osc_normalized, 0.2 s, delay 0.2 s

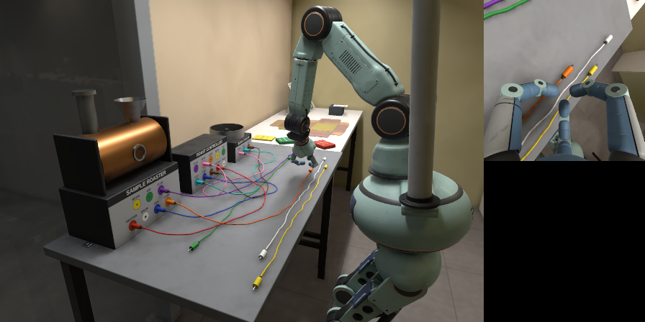R 293 -254 58, -7 -58 -81, -91 -30 29, 20, tips 0 -18 132, 15 9 132, -16 9 133. Base. Camera 4 1033 534, 40 -85 -34, -91 -42 -1

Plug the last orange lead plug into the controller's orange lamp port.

[-0.019, -0.107, -0.132, 0.000, 0.000, -0.015, 0.71, 0.000, 0.000, 0.000, 0.000, 0.000, 0.000, 0.000, 0.000, 0.000, 0.000, 0.000, 0.000]
